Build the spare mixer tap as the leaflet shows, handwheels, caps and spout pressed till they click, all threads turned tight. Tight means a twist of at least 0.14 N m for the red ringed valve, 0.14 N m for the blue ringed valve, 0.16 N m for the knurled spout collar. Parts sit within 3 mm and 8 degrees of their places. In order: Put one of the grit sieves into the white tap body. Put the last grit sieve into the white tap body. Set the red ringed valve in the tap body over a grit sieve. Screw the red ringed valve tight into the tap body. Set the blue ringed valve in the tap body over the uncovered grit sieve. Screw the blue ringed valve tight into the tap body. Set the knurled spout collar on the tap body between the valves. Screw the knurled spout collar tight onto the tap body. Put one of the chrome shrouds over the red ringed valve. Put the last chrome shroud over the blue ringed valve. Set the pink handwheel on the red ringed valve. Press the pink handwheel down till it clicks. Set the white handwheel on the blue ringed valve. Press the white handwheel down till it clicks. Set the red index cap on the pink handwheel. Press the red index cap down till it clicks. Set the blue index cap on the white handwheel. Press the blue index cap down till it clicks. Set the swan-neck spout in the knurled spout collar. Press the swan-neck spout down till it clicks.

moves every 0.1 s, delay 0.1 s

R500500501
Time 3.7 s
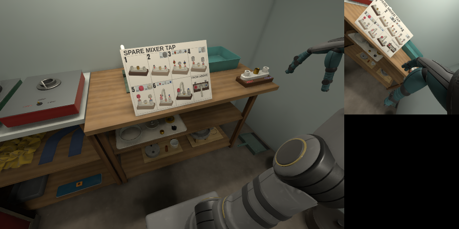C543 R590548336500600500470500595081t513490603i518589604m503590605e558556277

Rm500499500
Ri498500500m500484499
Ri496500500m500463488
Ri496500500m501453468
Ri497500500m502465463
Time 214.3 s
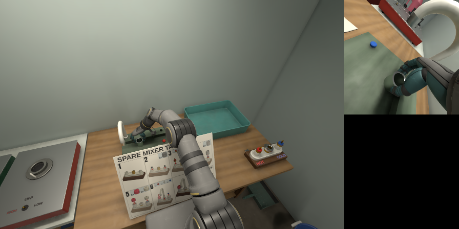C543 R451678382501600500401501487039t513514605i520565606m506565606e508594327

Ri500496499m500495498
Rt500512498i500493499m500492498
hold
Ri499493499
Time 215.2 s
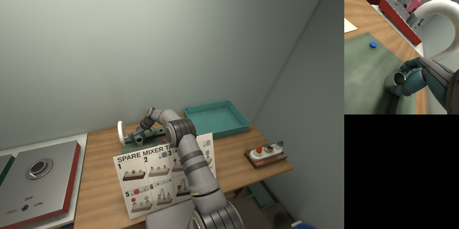C543 R453675382501600500401501488036t513515605i520564605m506564605e509592326

R537472497500503500500
R552469496500504500500
R561469495500505500500
R565470495500506500500
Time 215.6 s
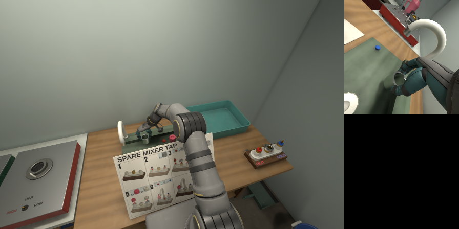C543 R467666381500600501400501492036t513515605i520564605m506564605e517580323

R566470495500506500500
R566471495499506500500
R566471495499507500500
R566471495499508500500
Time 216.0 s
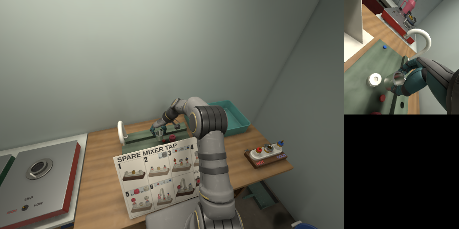C543 R489657379500600501400500499036t513515605i520564605m506564605e528570316

R566471495499508500500
R566471495500508500500
R566472495500508500500
R567473494500508499500
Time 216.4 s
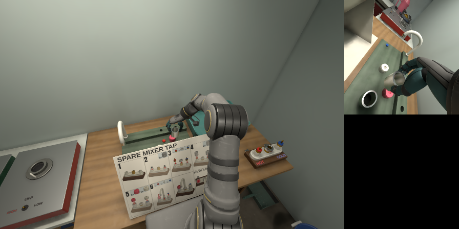C543 R511647377500600501400500509036t513515605i520564605m506564605e535563309

R567474494499509499500
R567475493499509500500
R567476493499509500500
R568477492500509500500
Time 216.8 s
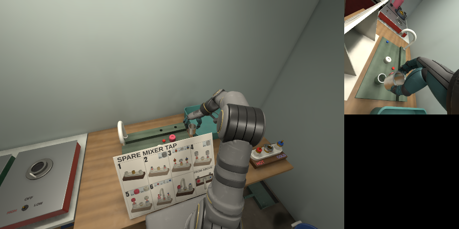C543 R533638375500600500402500519036t513515605i520564605m506564605e541560304

R568479492500509500500
R569481491500509500500
R569484490499509500500
R570487489499508499500
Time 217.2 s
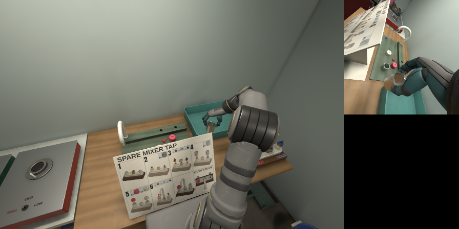C543 R556632372500600500404500529036t513515605i520564605m506564605e547561302

R570491488499508499500
R570495487500508499500
R570499486500508500500
R569504485500508500500
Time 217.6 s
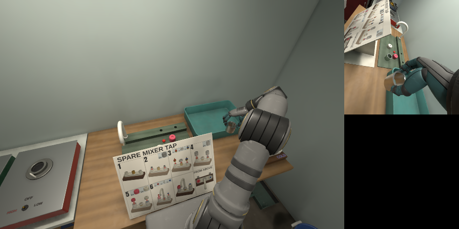C543 R580629368500600500408500538036t513515605i520564605m506564605e555565303

R569509484500507500500
R567516484500507500500
R565522483500506499500
R558531484500506499500
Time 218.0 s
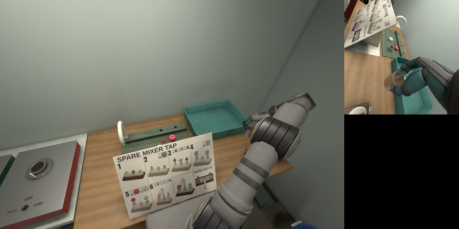C543 R603634362500600500411500546036t513515605i520564605m506564605e567575305

R550537486500505499500
R535542490
R521542494500502500500
R509535498
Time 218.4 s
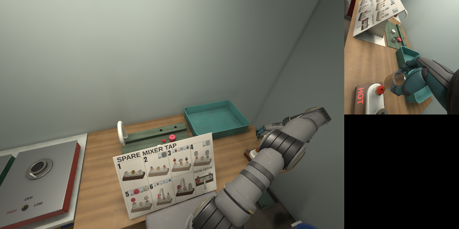C543 R616647358500600500413500550036t513515605i520564605m506564605e576588305

R503525500
R500513501
hold
R499501500
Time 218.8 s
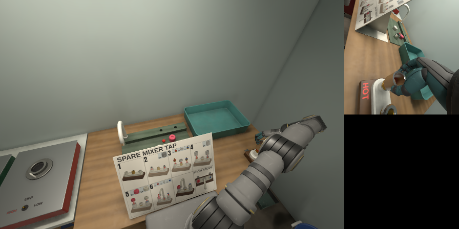C543 R618654358500600500413500550036t513515605i520564605m506564605e578591306

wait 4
R498500501
hold
hold
hold
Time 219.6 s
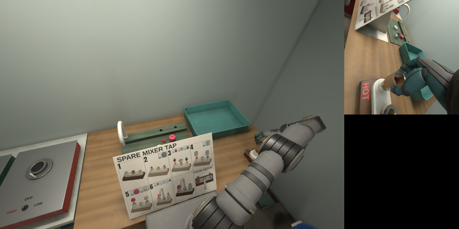C543 R617654358500600500413500550036t513515605i520564605m506564605e578591306

hold
R500500500
R501502500
R501504500
R501506500
R500507500e498503503
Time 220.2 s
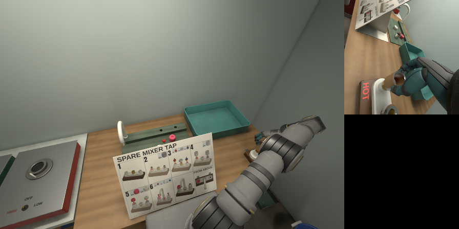C543 R618655358500600500413500550036t513515605i520564605m506564605e578592306

R500507500
R499506500
R500506500
R500506500
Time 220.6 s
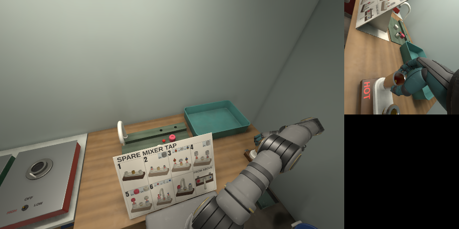C543 R618657358500600500413500550036t513515605i520564605m506564605e578593307

R500507500
R499507501
R499507500
R499506500
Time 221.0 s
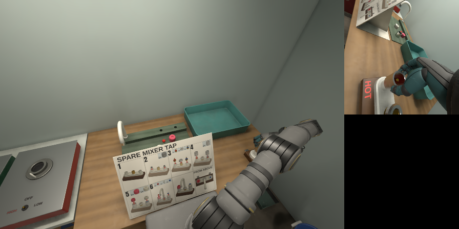C543 R618659358500600500413500550036t513515605i520564605m506564605e578594307

R499506500
R500506500
R500507501
R500507501
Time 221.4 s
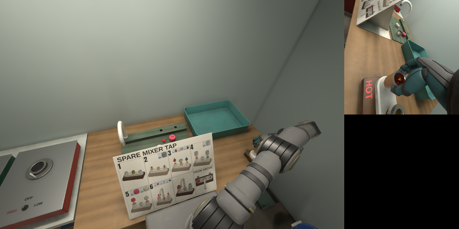C543 R618662358500600500413500550036t513515605i520564605m506564605e578595307

R499507501
R499506500
R499506500
R499506500
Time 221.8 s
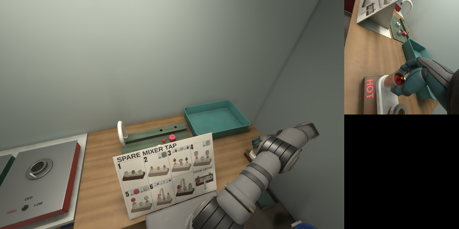C543 R618664358500600500413500550036t513515605i520564605m506564605e579596307

R500507500
R500506500
R500506500
R499505501t499512497i500495499m499494499
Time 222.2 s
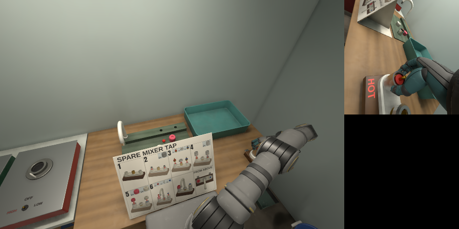C543 R618666358500600500413500550036t513515605i520564605m506564605e579597307

hold
hold
hold
Rt501509499i499496500m500495499
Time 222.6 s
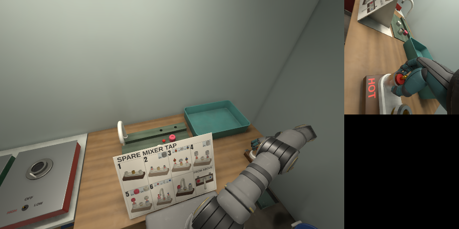C543 R618667358500600500413500550038t511514604i521564605m505565605e579597308

Rt500503500i500499500m500498500
Rt500499500i500501500m500501500
Rt500499500i500501500
Rt500498500i500502500m500502500
Rt500498500i500503500m500503500
R500500500t500494500i500506500m500506500
Rt501495500m500504500
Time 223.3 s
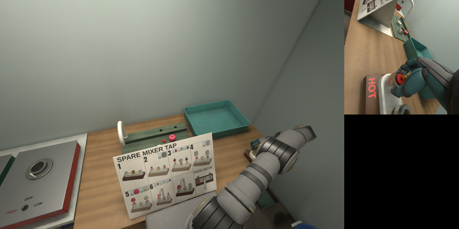C543 R618668358500600500413500550043t511512604i521567605m505568605e579597308

hold
Ri499501500
hold
hold
R499493500t501498500i500502500m501502500
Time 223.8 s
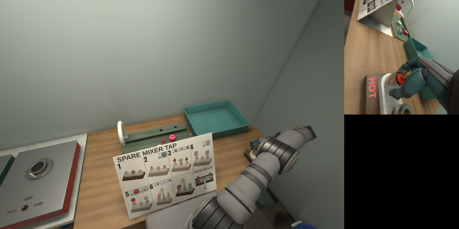C543 R618668358500600500413500550051t512508604i520571605m505571605e579598308

R498485500t501497500m501503500
R494473500500498500500
R488464501500495500500m500501500
R475460502500490500500
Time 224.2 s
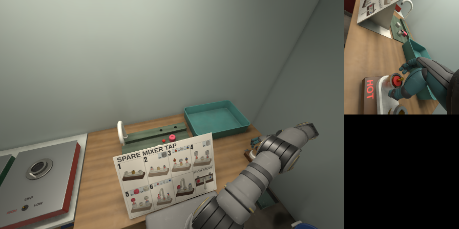C543 R616660358500600500412500548055t513505604i520573605m506573605e577593307

R462463503500487500500
R449470504500483500500
R440477506500481500500
R435485507499479500500
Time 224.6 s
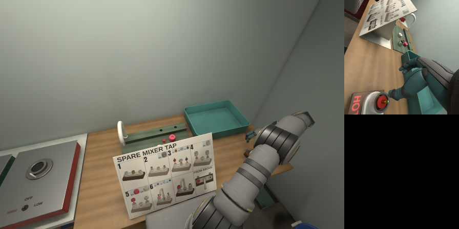C543 R602650359501600500405501532056t513505604i520573605m506573605e569579307

R433490509499477500500
R433495510500476501500
R433499511500475501500
R433503511500474501500
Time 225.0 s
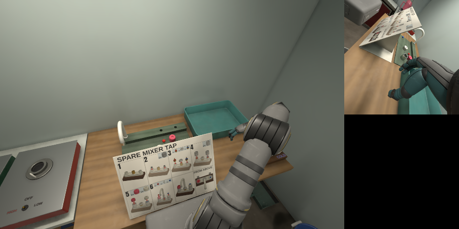C543 R579647362501600500400501505056t513505604i520573605m506573605e558571309

R433505512500473500500e472495512
R434507512500473500500
R434509513500474500500
R435512513499475500500
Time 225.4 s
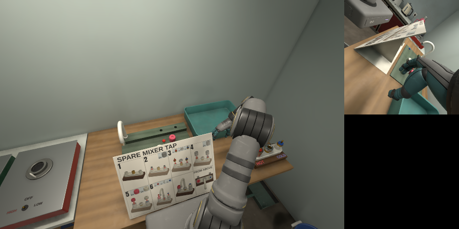C543 R557649366501600501403501474056t513505604i520573605m506573605e550570312

R435514514499475500500
R436516514500476500500
R437517515500477501500
R439520515500480501500
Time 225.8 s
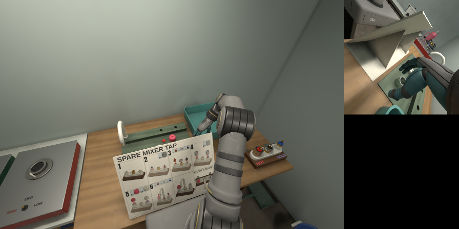C543 R536655371501600500414501448056t513505604i520573605m506573605e542574318

R442524514500482501500
R450526512500485500500
R462526510501489500500
R476522507501493500500
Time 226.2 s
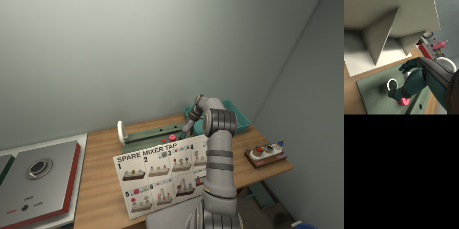C543 R518663375500600500426500433056t513505604i520573605m506573605e535582325

R488518504501496500500
hold
R499505501500499500500
hold
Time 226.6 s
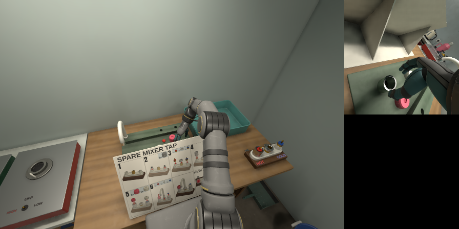C543 R515668376500600500428501430056t513505604i520573605m506573605e534586327

hold
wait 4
R501499499
hold
R501500500
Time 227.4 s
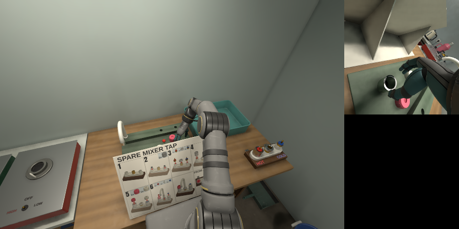C543 R515668376500600500429500430056t513505604i520573605m506573605e534586327

hold
hold
hold
R500506499
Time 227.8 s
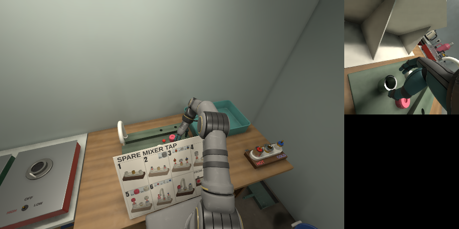C543 R515668376500600500428500430056t513505604i520573605m506573605e534586327

R500513499500499501500
R500521499
R501524500
R501521500
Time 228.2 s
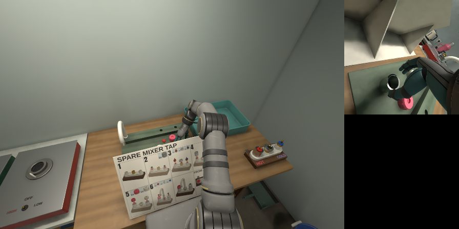C543 R515674376500600500429500430056t513505604i520573605m506573605e534589329

R500515500
R500508500
R500504500
hold
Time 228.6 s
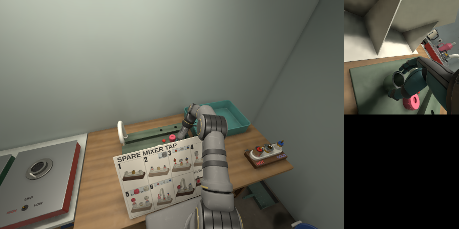C543 R515677376499600500429500429056t513505604i520573605m506573605e534591330

Rt500505500i500496500m500497500
Rt500510500i500491500m500492500
Rt500513500i500487500m500488500
Rt500502500i500499500m500497500
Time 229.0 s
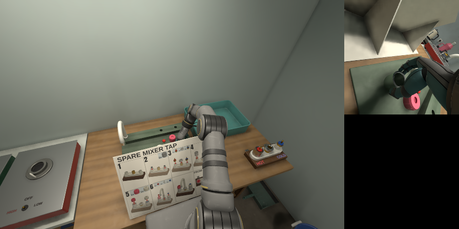C543 R515678376500600500429500429040t513513604i520565605m506566605e534591330

Rt500505500i500499500m500499500
Rt501509499i499497499m500499499
Rt501512499i499494500m500496499
Rm500495499
Rt500511498i500492499m500493499
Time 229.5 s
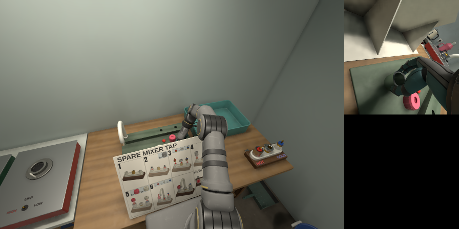C543 R515678376500600500429500429037t513516604i520565605m506566605e534591330

Rt500512498
hold
Ri499493499
hold
